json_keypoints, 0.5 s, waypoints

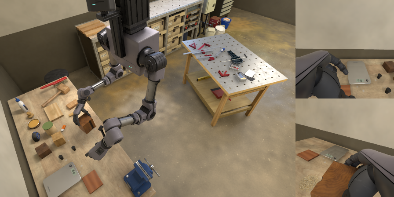R 421 -180 247, 6 50 -86, 99 8 12, 90, tips 17 -8 123, 25 98 126, 5 97 125, -15 96 122, -38 92 108. L 532 183 411, 0 -59 -81, -99 -12 9, 31, tips 15 -15 124, 23 -78 126, 5 -44 74, -11 -40 66, -27 -38 60. Base. Camera 633 752 1348, -48 -48 -73, -69 72 -2
{"right": {"points": [413.5, -240.5, 350.8, 366.2, -184.9, 240.8, 475.1, -175.7, 253.7], "thumb": [17.5, -7.9, 123.4], "index": [25.2, 97.8, 125.5], "middle": [5.0, 96.7, 125.4], "ring": [-15.2, 96.2, 121.8], "little": [-37.6, 92.5, 107.7]}, "left": {"points": [532.5, 253.7, 508.5, 506.6, 180.1, 413.7, 557.4, 186.4, 408.9], "thumb": [15.1, -14.6, 124.4], "index": [23.3, -78.5, 125.8], "middle": [5.0, -43.5, 74.3], "ring": [-11.3, -39.8, 66.0], "little": [-27.1, -37.8, 59.9]}, "base": [0.0, 0.0, 0.000]}

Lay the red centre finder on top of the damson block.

{"right": {"points": [459.0, -212.4, 426.3, 413.5, -160.7, 317.1, 506.1, -142.5, 328.6], "thumb": [18.4, 33.1, 123.4], "index": [23.2, 71.2, 126.5], "middle": [5.0, 83.4, 125.0], "ring": [-15.2, 87.6, 122.4], "little": [-37.9, 89.8, 108.3]}, "left": {"points": [532.9, 253.6, 508.7, 507.0, 180.0, 414.0, 558.0, 186.4, 409.1], "thumb": [14.7, -14.0, 124.9], "index": [23.3, -78.7, 125.8], "middle": [5.0, -43.6, 74.3]}, "base": [0.2, -0.3, -0.001]}
